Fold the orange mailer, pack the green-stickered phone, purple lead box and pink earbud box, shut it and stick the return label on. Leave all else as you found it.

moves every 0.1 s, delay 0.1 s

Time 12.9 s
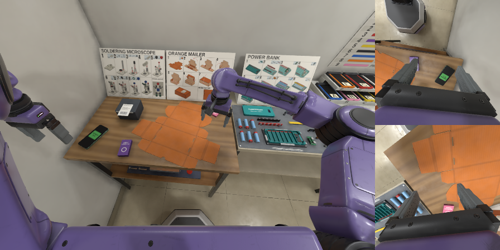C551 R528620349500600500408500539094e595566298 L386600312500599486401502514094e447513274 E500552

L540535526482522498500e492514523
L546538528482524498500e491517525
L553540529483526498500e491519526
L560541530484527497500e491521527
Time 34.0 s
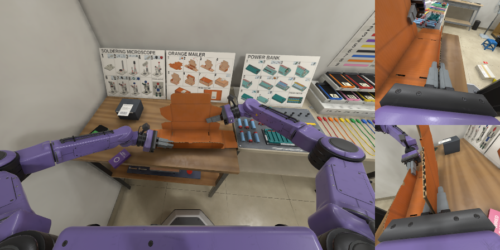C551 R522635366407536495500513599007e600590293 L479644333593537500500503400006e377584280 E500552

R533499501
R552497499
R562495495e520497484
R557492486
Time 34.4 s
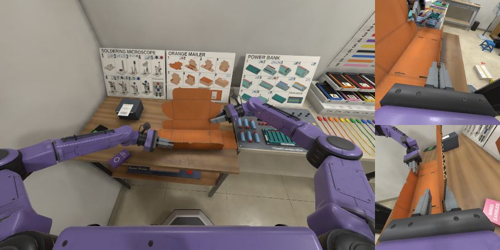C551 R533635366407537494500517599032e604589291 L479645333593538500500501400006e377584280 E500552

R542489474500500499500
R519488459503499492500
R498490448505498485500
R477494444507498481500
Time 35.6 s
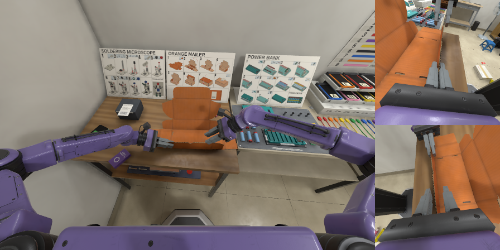C551 R516634333432573500501501600029e616574281 L479645333593538500500501400006e377584280 E500552

hold
hold
hold
hold
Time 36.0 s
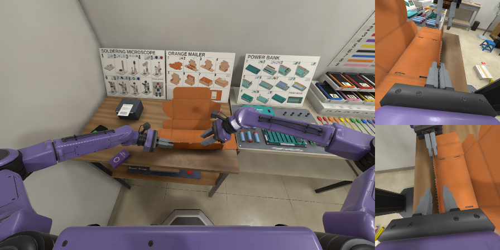C551 R514634332433575500501500600029e615573281 L479645333593538500500501400006e377584280 E500552

hold
hold
R489515500500501500500 L501502500
R478529500500502500500e486511516 Le501502501
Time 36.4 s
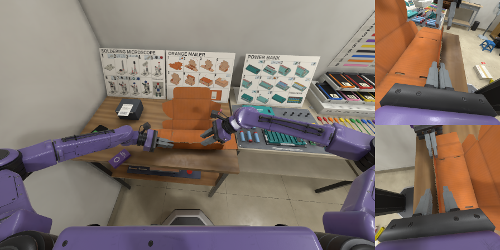C551 R514634332433575500501500600029e615574282 L479645333593538500500501400006e377584280 E500552

R473535499500502500500 L500503500
R477530500
R486519500
R493509500501501500500
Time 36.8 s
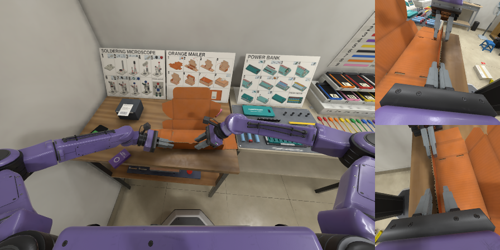C551 R507644332433575501502500600029e610577287 L479645333593537500499501400006e377584280 E500552

hold
R499501500500501500471
R499500500500500500500
hold
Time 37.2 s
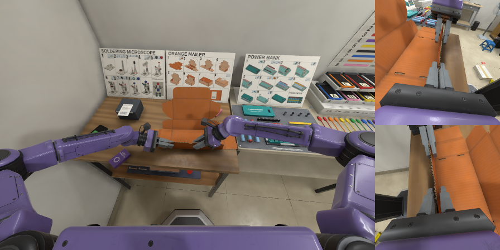C551 R506645332433575502503500600007e610577288 L479645333593537500500501400006e377584280 E500552

hold
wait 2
L498500500499500500516
L485495500
L470489501
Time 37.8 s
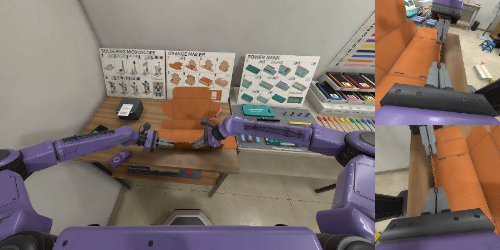C551 R506645332433575502503500600007e610577288 L479645333593538500499501400020e377584279 E500552

L452482501
L443479499500500501495
L449482496500500506500e481486468
L463487493500500511495e485488472
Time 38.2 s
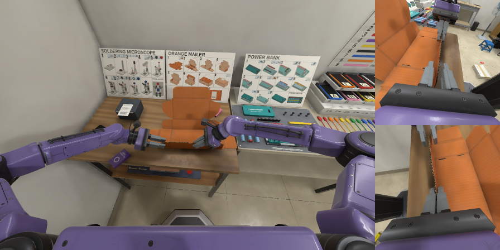C551 R506645332433574502503500600007e610577288 L465640333592538500500501400017e371580271 E500552

L480493491500501518500e491487483
L492497490500501523497e495484492
L499499491500501526500
L501500491500501527500
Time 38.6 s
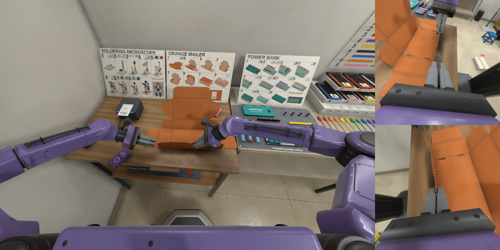C551 R506645332433574502503500600007e610577288 L458638330584554500499501400008e369575266 E500552

L502500491500501527500
L502500491500501526492
L502500493500501523500
L501500495503504518500
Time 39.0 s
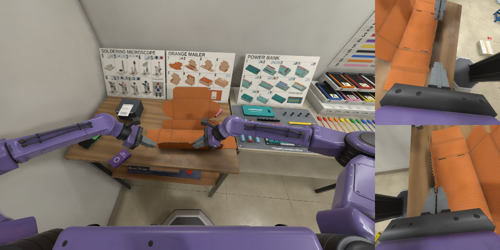C551 R506645332433574502503499600007e610577288 L459638328568573499498500400000e370570268 E500552

L500500497513518512500
L500500498525536506500
L500500499533550502500
L500500499537557500500e497511497
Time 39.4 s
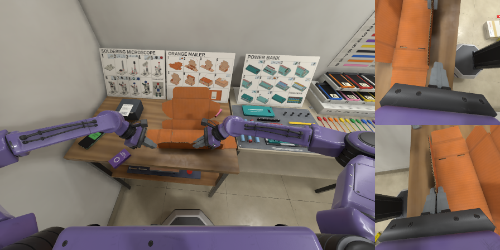C551 R506645332433574502503500600007e610577288 L459638326555584499476514404000e371567271 E500552

L500500500539560499500
L500500500539561499500
L500500500540561499500
L501502500537558501500
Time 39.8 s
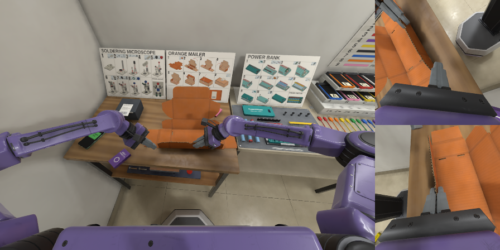C551 R506645332433574502503500600007e610577288 L459638326555584499427547450000e371570270 E500552

L506513500527543508500e507504513
L511525500515526515500
L514535501506511519500
L513536504502503518500
